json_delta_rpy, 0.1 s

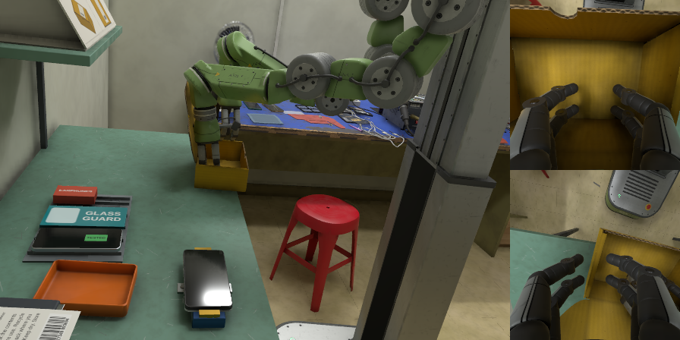R 453 -228 925, 0 0 -100, -33 94 0, 32, tips 19 -24 146, 18 24 146, -18 24 146, -18 -25 146. L 479 -92 862, -18 -1 -98, -7 100 0, 50, tips 19 33 146, 18 -33 147, -18 -33 146, -18 33 147. Base. Camera 452 1033 1336, -8 -92 -38, -99 3 13

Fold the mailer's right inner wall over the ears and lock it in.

{"right": {"position": {"x": 0.9, "y": -1.3, "z": -0.2}, "rotation": {"roll": 0.0, "pitch": 0.0, "yaw": 7.5}, "grip": 0.21, "thumb": {"thumb_x": 0.0, "thumb_y": 2.4, "thumb_z": 0.0}, "index": {"index_x": 0.0, "index_y": -2.1, "index_z": 0.0}, "middle": {"middle_x": 0.0, "middle_y": -2.1, "middle_z": 0.0}, "ring": {"ring_x": 0.0, "ring_y": 2.1, "ring_z": 0.0}}}
